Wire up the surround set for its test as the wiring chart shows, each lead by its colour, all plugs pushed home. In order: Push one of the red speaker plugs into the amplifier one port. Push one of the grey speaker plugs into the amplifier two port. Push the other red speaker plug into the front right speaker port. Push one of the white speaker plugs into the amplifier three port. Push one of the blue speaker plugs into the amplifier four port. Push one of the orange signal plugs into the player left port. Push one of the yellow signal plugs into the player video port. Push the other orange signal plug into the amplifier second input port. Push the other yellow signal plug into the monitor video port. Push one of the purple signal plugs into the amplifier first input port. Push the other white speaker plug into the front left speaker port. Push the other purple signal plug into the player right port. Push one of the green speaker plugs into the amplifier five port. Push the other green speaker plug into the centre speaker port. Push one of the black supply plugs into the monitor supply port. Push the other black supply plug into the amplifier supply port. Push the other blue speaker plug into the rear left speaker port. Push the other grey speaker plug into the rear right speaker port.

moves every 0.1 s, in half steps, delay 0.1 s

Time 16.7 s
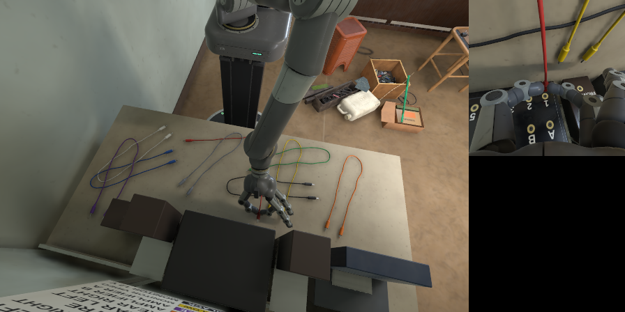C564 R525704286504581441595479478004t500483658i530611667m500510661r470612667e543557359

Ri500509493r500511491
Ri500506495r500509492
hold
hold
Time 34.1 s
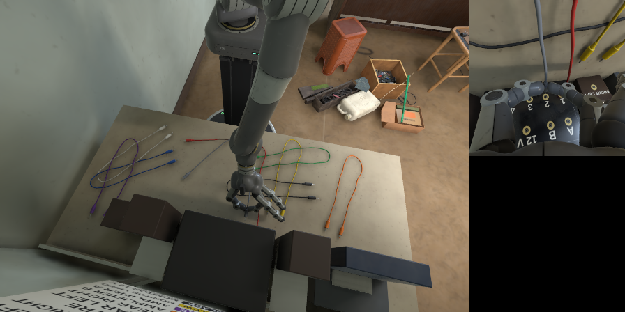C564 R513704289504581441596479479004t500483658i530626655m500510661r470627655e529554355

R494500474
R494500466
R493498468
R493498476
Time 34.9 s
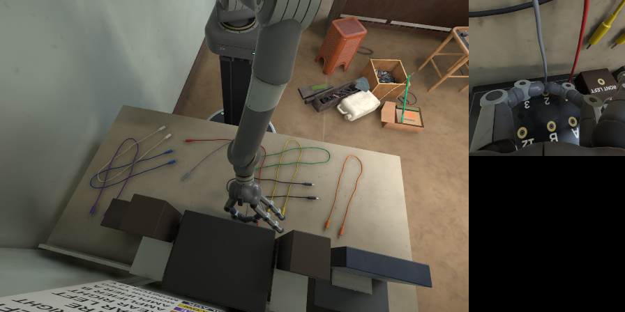C564 R512704280505580441595479479004t500483658i530626655m500510661r470627655e525556353

R500498500
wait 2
R499500498
R497500493
R498500491
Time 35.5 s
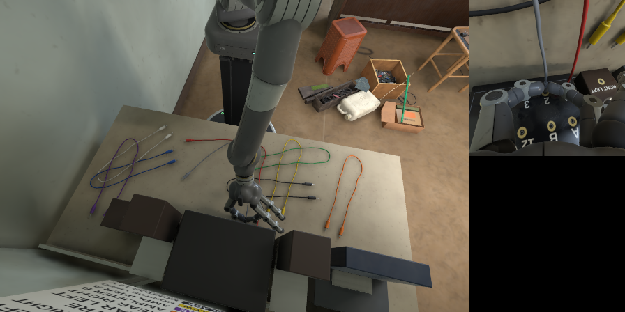C564 R512704280505580441595479479004t500483658i530626655m500510661r470627655e525556353

R498498489498498500500
R496498489
R496500489500496502500
R497500487500496502500
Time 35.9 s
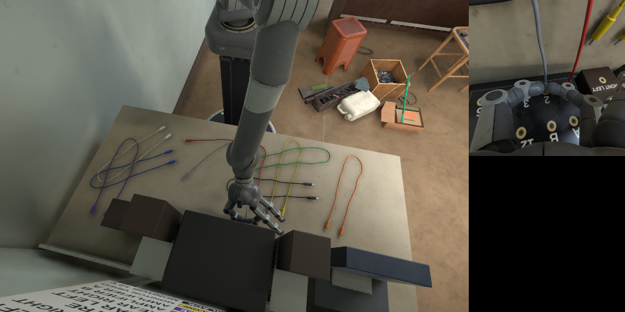C564 R511704278505580440596479480004t500483659i530626655m500510661r470627655e524557353

R499498487498496500500
hold
hold
hold
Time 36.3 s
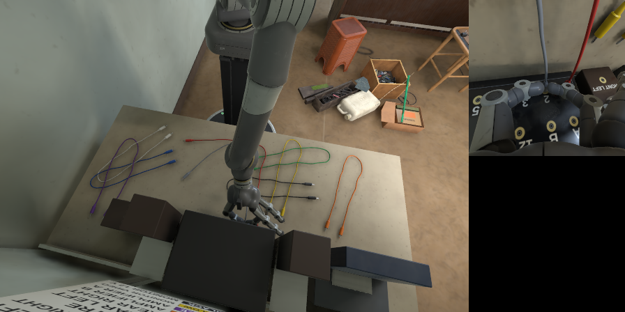C564 R511704277506580440596479483004t500483658i530626655m500510661r470627655e523557352

hold
R499500496
Rt500505497i500500501m500492496
R500500498t500502499m500497499
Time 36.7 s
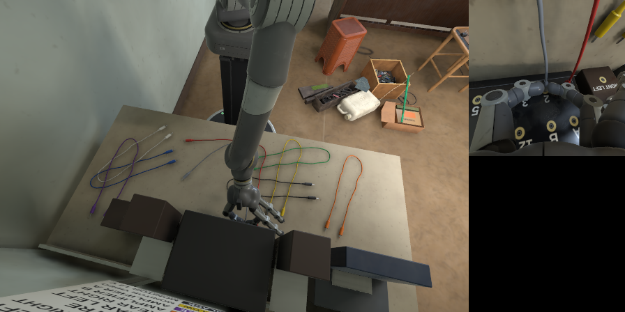C564 R511704277506580440596479483004t500483658i530626655m500510661r470627655e522557352

R500502500t500499500i500499500m500501500
Rt500498500i500500499m500502500
R500502502498498500500t500496500i500500499m500504500
R500504502494496501500t500495500m500505500
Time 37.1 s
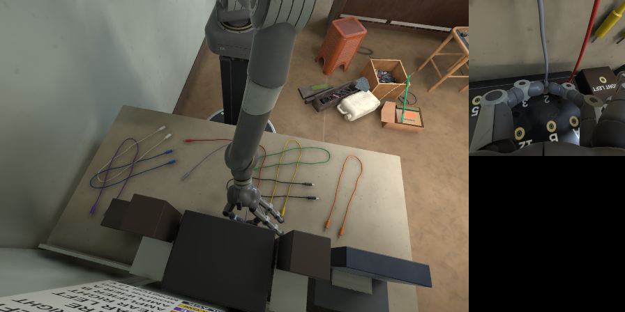C564 R511704277507579440596479483006t500482658i530625655m500511661r470627655e523558352

R501506504489492502500t500497500i500500501m500506500r500499501e521520497
R503508505487490503500t500500499
R501508504485490503500m500502499r500498501
R500506502485492501500r500499501
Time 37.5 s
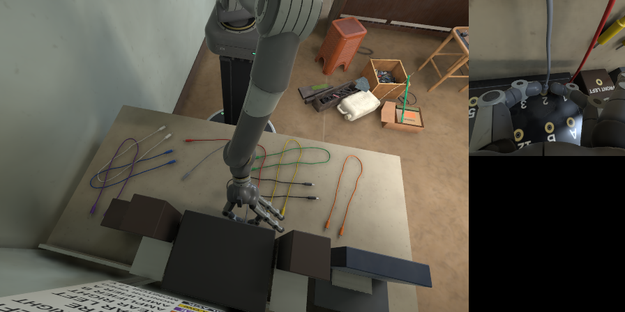C564 R512705277509574434597479491015t500479658i530626656m500517661r470626656e526561352

R500504502489494502500t500501500i500499501
hold
hold
hold
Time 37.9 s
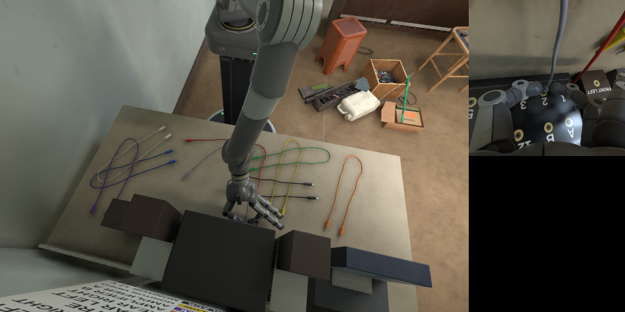C564 R511706277511570430598480495014t500480658i530625657m500517660r470625656e526564351

hold
Rt500505500m500495500
hold
hold
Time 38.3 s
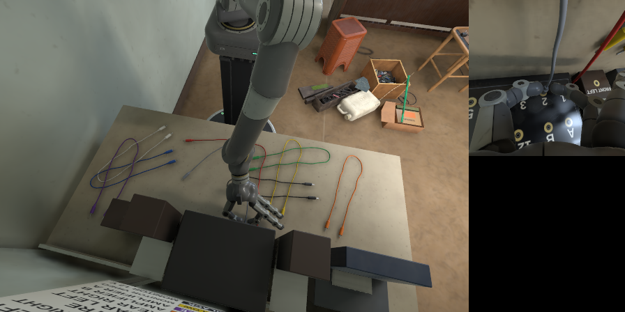C564 R511706277511570430598480495010t500482658i530625657m500515660r470625657e527564351

Rt500504500m500495500
Rt500501499m500497498r500499501
R500500500t500506496i500496503m500489494r500496503
Rt500511493i500493506m500482489r500493506
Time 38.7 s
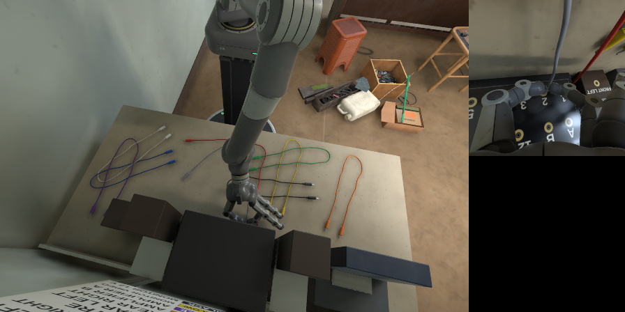C564 R511706278511570430598480495005t500484658i530625657m500512660r470625657e527564351

Rt500513492i500493506m500480487r500492507
Rt500514492i500492506m500479487r500492506
Ri500492506r500492506
Rt500515491i500492506r500492506
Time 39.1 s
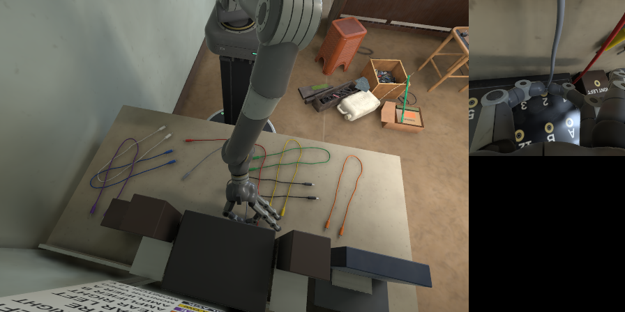C564 R511706278511571430598480495003t500484658i530616664m500510659r470615665e526564351

Ri500492505m500479487r500492505
Ri500492505m500479486r500492505
Ri500492505r500496502
Ri500492505r500495503
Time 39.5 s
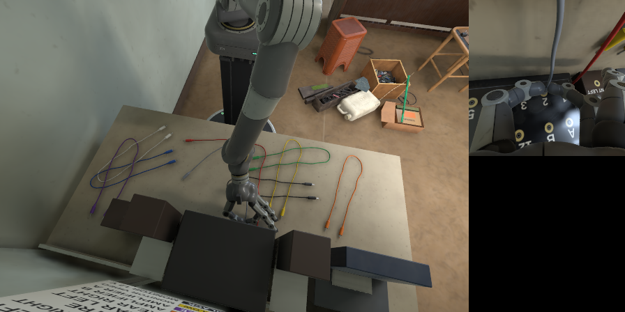C564 R511706278511571430598480495003t500484658i530606671m500510660r470606671e526564351

Rr500495503
R503498497
R502498492
R501496488
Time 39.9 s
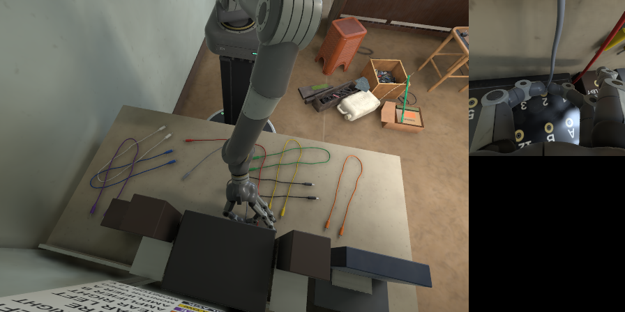C564 R511706278511571430598480495003t500484658i530600675m500510660r470601674e527564351

R500496482
R499494477
R497494477
R498492475
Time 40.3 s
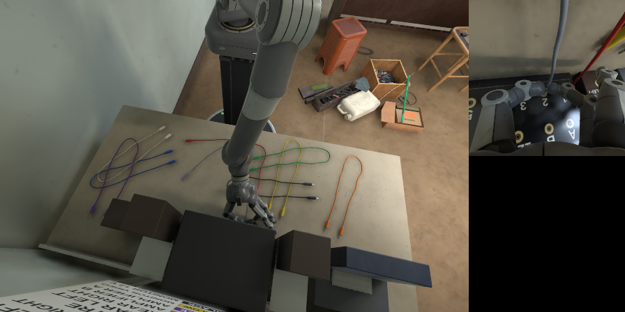C564 R511706276511571430598480494003t500484658i530599675m500510659r470601674e526565350

R499494479498498500500
hold
hold
R500494484t500513492i500503498m500481488r500502499
R499496485t500505496i500512493m500493494r500511493
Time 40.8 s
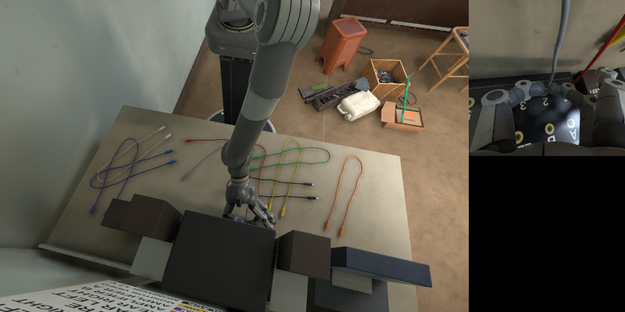C564 R511706276511571430598479495003t500484658i530599675m500510659r470600674e526565350

R500496490t500496499i500519487m500506500r500514491
R501498496t500492500i500516489m500511501r500520485
R500496502500500500500t500492501i500511491m500512502r500516487
R500496510502500500500t500492502i500510492r500511491
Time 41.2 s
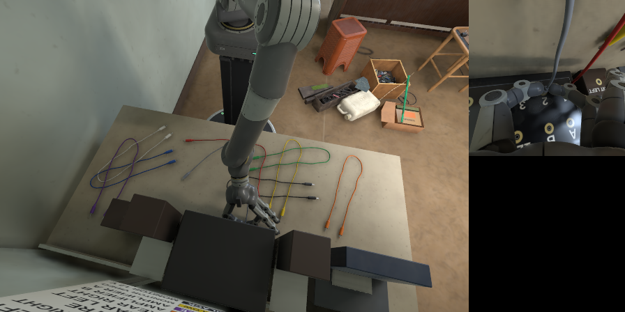C564 R511706275511570430598479495010t500481657i530615665m500514659r470614666e526565350

R502486517t500497501m500503501
R503476521t500499500
R506466536m500499500
R508460553500502500500t500501500
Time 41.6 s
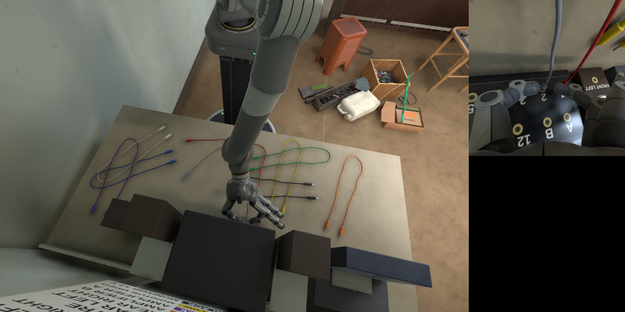C564 R512703278511571430598479495024t500475658i530625657m500522660r470625657e526561352

R500452568502510500500t500501500
R486450577502518500500
R468450583502528500500
R449452586504538501500
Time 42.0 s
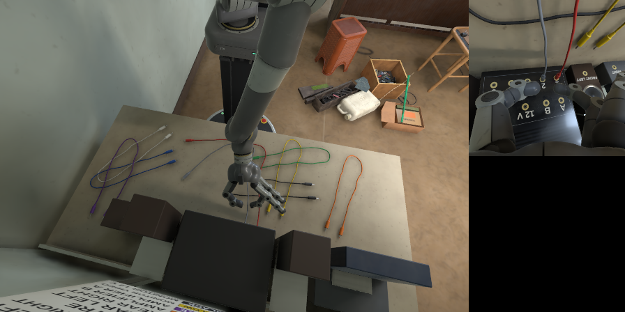C564 R511693293506571430597479488022t500476658i530625657m500522660r470625657e530549358

R437460592506546501500
R432472595508550502500
R428482596508552502500
R426490595506552501500
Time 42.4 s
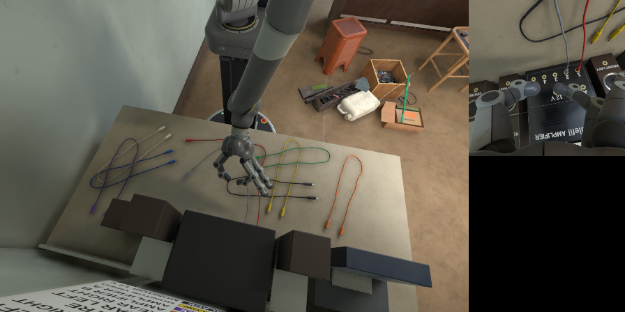C564 R498684313484574435588481457022t500476658i530625657m500522660r470625657e534537368

R425498597506554501500
R425506597506554501500
R426514595506554499500
R426520594507552497500
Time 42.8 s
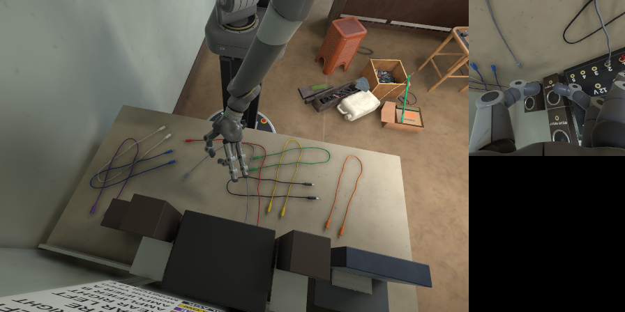C564 R482683335461577449565483426022t500476658i530625657m500522660r470625657e538536371

R426528594507552497500
R427536592507550497500
R435542581507546497500
R444544573505540497500
